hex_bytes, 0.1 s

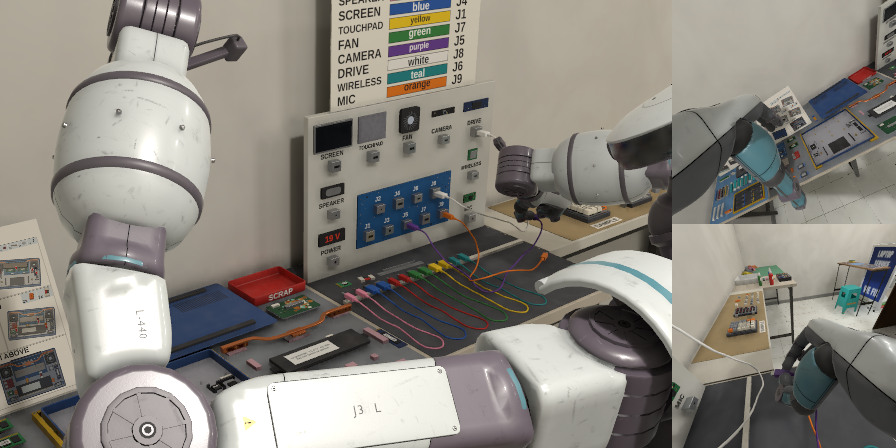R 449 777 1959, -12 81 57, 98 -1 22, 0, tips 24 43 133, 27 71 136, 9 56 78. L -241 404 1097, 0 100 0, 63 0 -78, 119, tips 21 14 152, 30 -130 154, 6 -130 154. Base. Camera 887, 1 38 93, 100 -1 0

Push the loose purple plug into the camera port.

88E78C7398267F67A9FFD8007E68007F380D800800800800800800800800800800000800800800800800800800800800800800800
